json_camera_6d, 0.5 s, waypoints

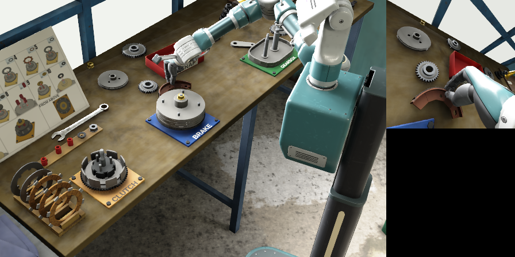R -78 -175 1923, -3 74 67, -39 -63 68, 0, tips 16 39 124, 24 53 126, 7 53 125, -10 41 58, -22 41 53. Base. Camera 2044, 3 -74 -67
{"arm": {"position": [-0.078, -0.175, 1.923], "rotation": [-0.920, 0.241, -0.308, -0.390, -0.626, 0.676], "gripper": 0.000, "thumb": [0.016, 0.039, 0.124], "index": [0.024, 0.053, 0.126], "middle": [0.007, 0.053, 0.125], "ring": [-0.010, 0.041, 0.058], "little": [-0.022, 0.041, 0.053]}, "base": [0.000, 0.000, 0.000]}

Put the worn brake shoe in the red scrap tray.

{"arm": {"position": [-0.072, -0.280, 1.894], "rotation": [-0.916, 0.246, -0.317, -0.400, -0.625, 0.671], "gripper": 0.000, "thumb": [0.023, 0.087, 0.089], "index": [0.016, 0.024, 0.109], "middle": [0.003, 0.028, 0.108], "ring": [-0.011, 0.042, 0.056], "little": [-0.022, 0.042, 0.050]}, "base": [0.000, 0.000, 0.000]}
